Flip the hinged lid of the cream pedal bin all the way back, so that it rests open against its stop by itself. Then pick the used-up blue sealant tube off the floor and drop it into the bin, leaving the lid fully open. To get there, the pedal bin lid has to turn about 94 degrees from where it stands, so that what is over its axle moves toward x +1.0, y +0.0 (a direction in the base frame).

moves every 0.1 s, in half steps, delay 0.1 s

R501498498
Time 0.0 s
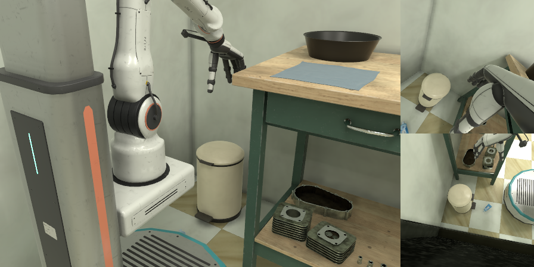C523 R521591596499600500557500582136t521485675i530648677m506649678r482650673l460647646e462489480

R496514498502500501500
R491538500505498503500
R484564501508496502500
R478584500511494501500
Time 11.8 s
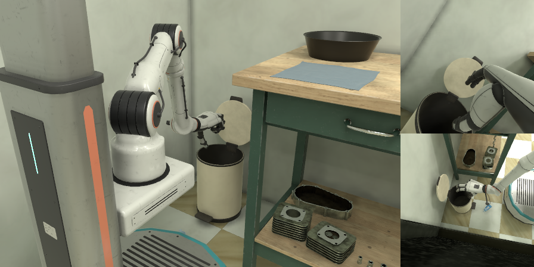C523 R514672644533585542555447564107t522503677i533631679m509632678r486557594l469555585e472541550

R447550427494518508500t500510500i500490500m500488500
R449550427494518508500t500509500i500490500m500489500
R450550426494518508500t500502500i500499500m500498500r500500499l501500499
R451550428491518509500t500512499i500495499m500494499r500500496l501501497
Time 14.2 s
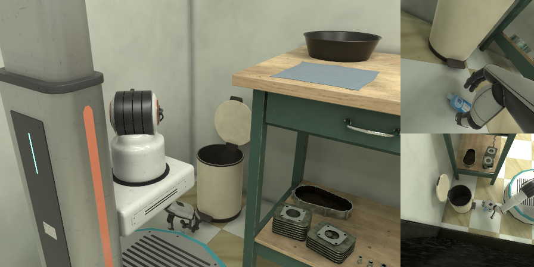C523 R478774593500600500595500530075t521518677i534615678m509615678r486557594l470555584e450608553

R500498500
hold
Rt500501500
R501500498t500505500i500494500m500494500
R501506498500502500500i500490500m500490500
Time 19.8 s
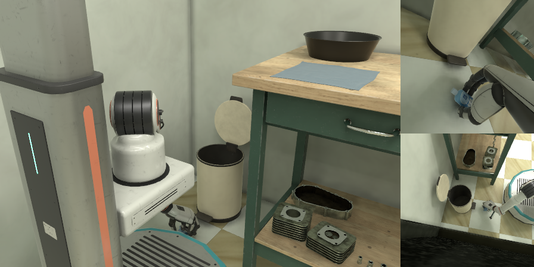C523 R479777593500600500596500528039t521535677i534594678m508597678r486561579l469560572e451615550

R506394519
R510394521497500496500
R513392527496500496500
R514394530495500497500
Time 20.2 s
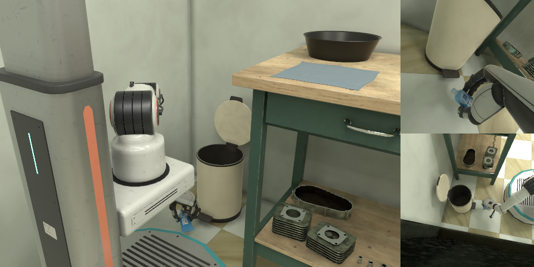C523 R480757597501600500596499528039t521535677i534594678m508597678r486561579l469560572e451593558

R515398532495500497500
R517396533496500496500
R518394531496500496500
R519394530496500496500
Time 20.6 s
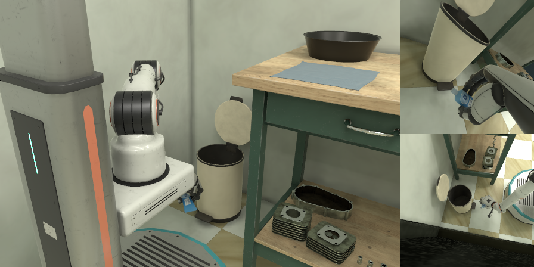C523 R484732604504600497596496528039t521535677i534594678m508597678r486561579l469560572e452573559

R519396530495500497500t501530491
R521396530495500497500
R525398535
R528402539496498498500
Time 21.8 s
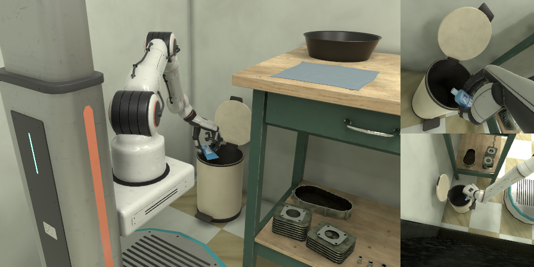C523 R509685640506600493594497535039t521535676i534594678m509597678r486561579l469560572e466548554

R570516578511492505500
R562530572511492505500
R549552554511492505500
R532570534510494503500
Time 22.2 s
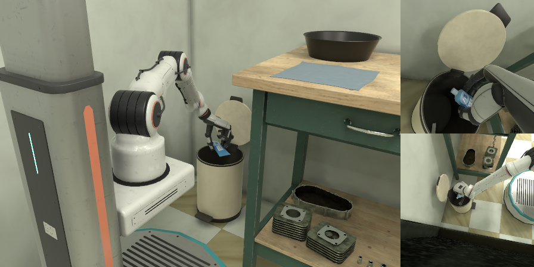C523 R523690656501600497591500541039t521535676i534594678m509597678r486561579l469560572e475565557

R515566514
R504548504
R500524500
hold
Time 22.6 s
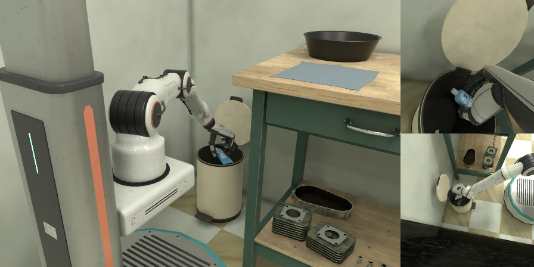C523 R526703659500600499591500542039t521535676i534594678m509597678r486561579l469560572e478581557

hold
hold
Rt502524494i499488497m500487495
R500496500t500509498i499496499m500495498
Rt500499500i500501500m500501500
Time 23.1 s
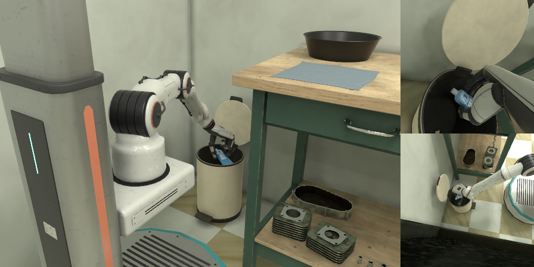C523 R526703659501600500591499542039t521535676i534594678m509597678r486561579l469560572e478582557

R500494500t500499500i500501500
R501494498t500499500i500502500m500502500
R499488497t500499500i500502500m500502500
R498470495t500495500i500507500m500505500r500498503l501498503
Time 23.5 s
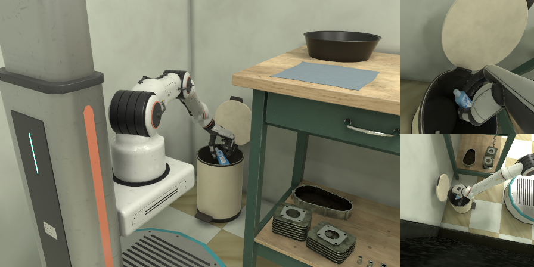C523 R526703660501600500591499542043t521533677i534595678m509599678r486561579l469560572e478581557

R497444492t500490500i500512500m500509500r500498505l500498504
R495420484t500486500i500516500m500514500r500496506l501497508
R491406473t500484500i500517500m500516500r500498508l500499505
R485404454499500502500t501484500i500517500m500516500r500500506l500501504
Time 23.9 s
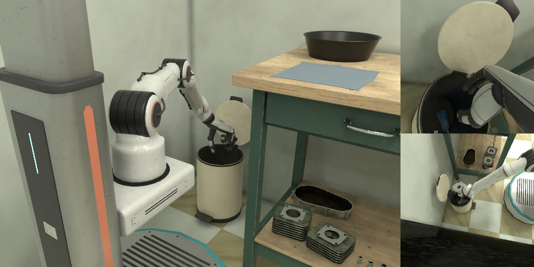C523 R526695659501600501591499542060t521525677i534606678m509607678r486559583l469558576e478568556

R477416435t501484500i500516500m500516500r500500506l501500502
R471434416t500483500i500516500m500516500r500500503l501500502
R465452404t500483500i500512500m500517499r500500503
R466466407t500486499i500514499m500517499l500499502
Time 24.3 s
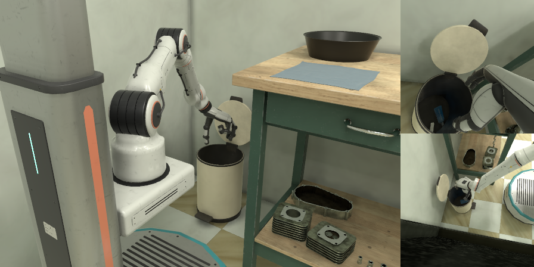C523 R521674645501600502591498542109t521501677i534632679m509631679r486557592l469557582e475541550

R471474416t500490498m500512499r500500501
R478480433m500506500
R485486450t500497499i500503499l501499501
R491494473i500503499
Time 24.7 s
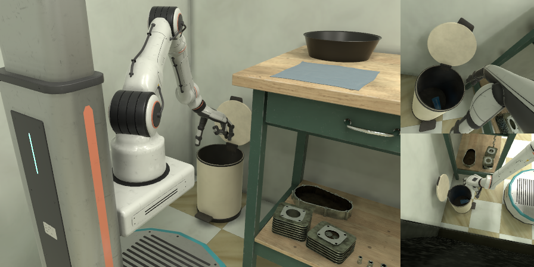C523 R515668629501600502591498542136t521486676i534645678m509648678r486558594l469556584e472526542

hold
Ri500501500
R501498498
hold
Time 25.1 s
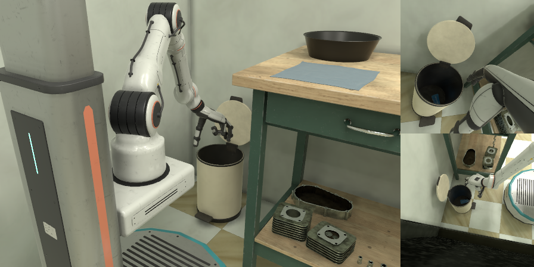C523 R513667625500600501591499542136t521485675i534649677m509649678r486557594l470555585e472524540

hold
R501496498
R502496496
hold
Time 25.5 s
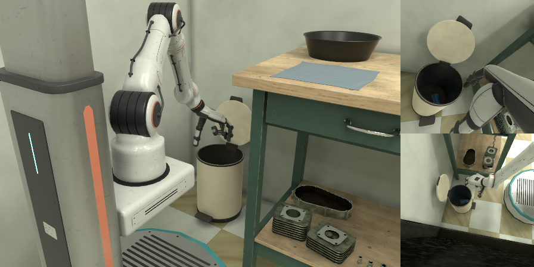C523 R513667624500600500591500542136t521485675i534648677m509649678r486557594l470555585e472524540

hold
hold
hold
hold
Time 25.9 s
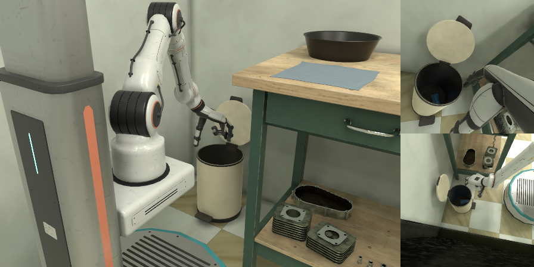C523 R513667624500600500591500542136t521485675i534648677m509649678r486557594l470555585e472524540

hold
hold
hold
hold
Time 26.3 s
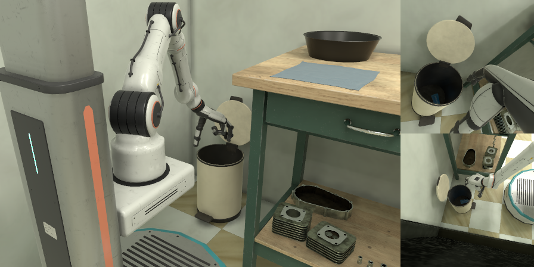C523 R513667624500600500591500542136t521485675i534648677m509649678r486557594l470555585e472524540

hold
hold
hold
hold
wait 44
done
